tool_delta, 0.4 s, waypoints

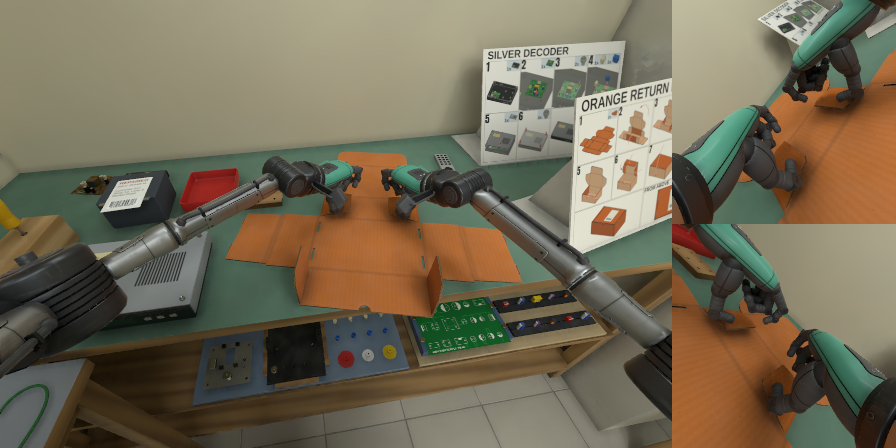R 126 430 535, -16 93 33, -40 -37 84, 30, tips 19 16 107, 16 78 108, 6 44 75, -10 40 66, -21 39 60. L 21 428 548, 24 93 28, -58 37 -73, 30, tips 19 -16 107, 16 -79 108, 6 -43 74, -10 -40 66, -22 -40 60. Base. Head 7 34. Camera 454, -1 68 73, 100 2 0

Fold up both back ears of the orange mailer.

R500498508501498504501t497498500i500500499m500499500r500500501l501500500 L501502508500499497501t496501500i500500499m500500501r499500500l500500500 B500500500 E500500
